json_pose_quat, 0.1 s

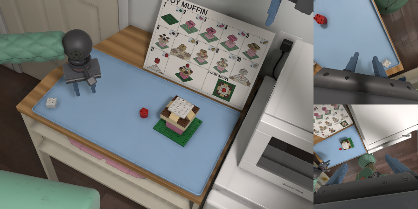R 519 -428 581, 0 0 -100, -48 -88 0, 110. L 633 105 119, 0 -1 -100, -44 90 -1, 42. Camera -104 -216 1079, 60 6 -79, 17 -98 5
{"right": {"position": [0.519, -0.428, 0.581], "rotation": [0.001, -0.969, 0.245, 0.001], "gripper": 0.110}, "left": {"position": [0.633, 0.105, 0.119], "rotation": [0.002, 0.225, -0.974, 0.005], "gripper": 0.042}}

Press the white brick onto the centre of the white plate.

{"left": {"position": [0.634, 0.170, 0.091], "rotation": [0.000, 0.158, -0.987, 0.000]}}
